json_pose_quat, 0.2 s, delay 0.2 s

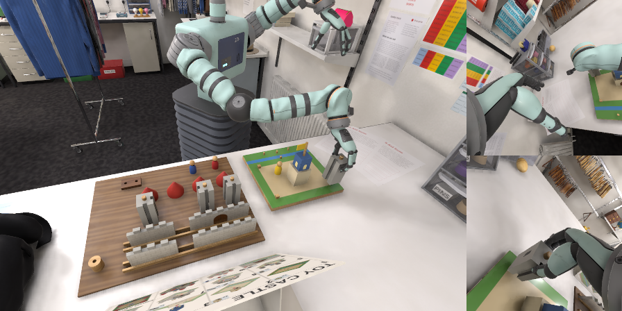R 647 -193 1085, 0 -1 -100, 80 -60 0, 33, tips 12 18 104, 18 63 105, 3 63 105. L 468 -4 1354, 0 0 -100, -100 0 0, 81, tips 13 10 103, 18 -89 104, 3 -90 105. Base. Camera 666 -845 1567, -42 64 -65, 82 58 4
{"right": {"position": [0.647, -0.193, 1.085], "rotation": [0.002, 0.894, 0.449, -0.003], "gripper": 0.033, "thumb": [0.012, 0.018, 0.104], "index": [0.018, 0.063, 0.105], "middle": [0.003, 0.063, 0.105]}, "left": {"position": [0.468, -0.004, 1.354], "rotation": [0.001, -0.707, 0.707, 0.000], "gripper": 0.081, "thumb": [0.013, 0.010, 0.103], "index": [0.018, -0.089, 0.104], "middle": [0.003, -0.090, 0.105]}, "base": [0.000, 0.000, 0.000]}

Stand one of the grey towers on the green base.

{"right": {"position": [0.650, -0.183, 1.070], "rotation": [0.001, 0.894, 0.448, 0.001], "gripper": 0.018, "thumb": [0.012, 0.028, 0.102], "index": [0.018, 0.057, 0.104], "middle": [0.003, 0.059, 0.104]}, "left": {"position": [0.468, -0.005, 1.354]}}
